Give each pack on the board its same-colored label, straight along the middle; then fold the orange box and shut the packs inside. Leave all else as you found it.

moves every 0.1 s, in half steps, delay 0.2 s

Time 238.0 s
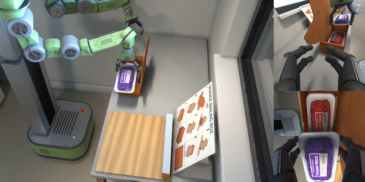C548 R489792558500600503599500485106t519438647i518559647m482560647r482437647e414735537 L502784627534542416406521472034t519525646i518475647m482475647r482525646e415739643

R514496569
R514498569504500498500
R514500567508500497500
R513506557512500497500
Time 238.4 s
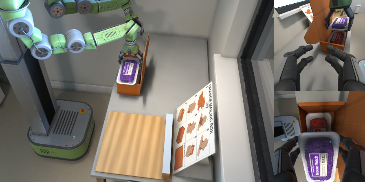C548 R493792573501600504599500483106t519438647i518559647m482560647r482437647e419731544 L502784627534542416406521472034t519525646i518475647m482475647r482525646e415739643

R506528526528500495500
R499544494541500492500t499520502i501468501m501467501r501538501
R494536480533500493500
hold
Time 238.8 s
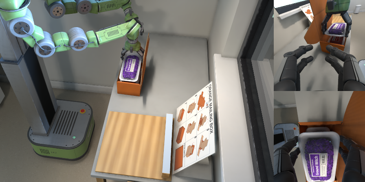C548 R495798580503598521598500483106t519438647i518559647m482560647r482437647e419735543 L502784628534542416406521472034t519525646i518475647m482475647r482525646e415739643

hold
hold
hold
hold
